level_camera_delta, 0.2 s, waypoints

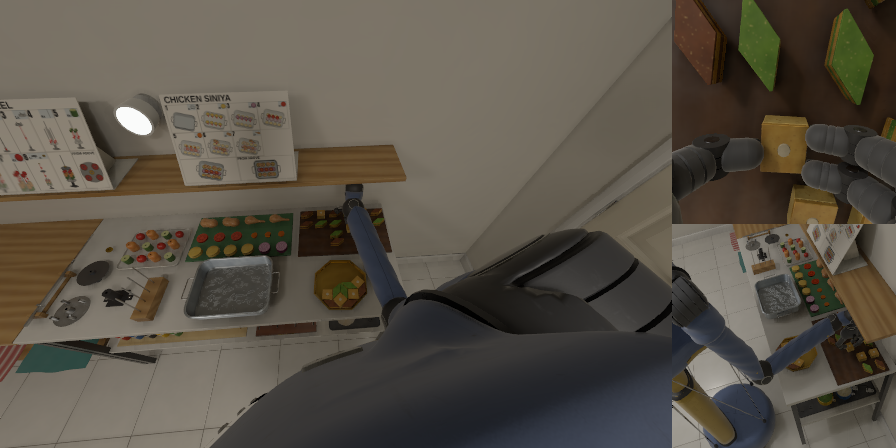R 74 908 697, 0 100 0, -15 0 99, 29, tips 0 -27 158, 15 25 160, -15 25 160. Base. Head -29 52. Camera 949, 0 79 62, 100 0 0

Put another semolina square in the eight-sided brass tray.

R502500469500494500485t500504498i500498499m500498499 B500500500 E501500
